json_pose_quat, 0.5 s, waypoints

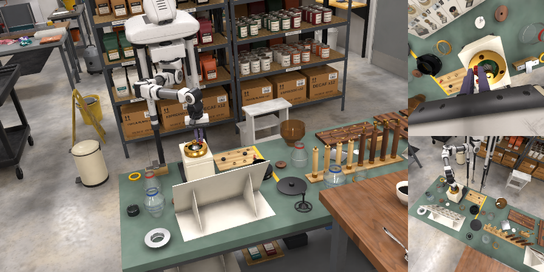R 834 21 270, -2 0 -100, -17 -98 0, 10. Base. Camera 2341 -200 1117, -87 14 -48, 22 97 -12
{"arm": {"position": [0.834, 0.021, 0.270], "rotation": [0.001, 0.996, -0.087, -0.008], "gripper": 0.010}, "base": [0.000, 0.000, 0.000]}

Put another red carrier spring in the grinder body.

{"arm": {"position": [0.843, 0.001, 0.249], "rotation": [0.003, 0.996, -0.087, -0.007], "gripper": 0.000}}
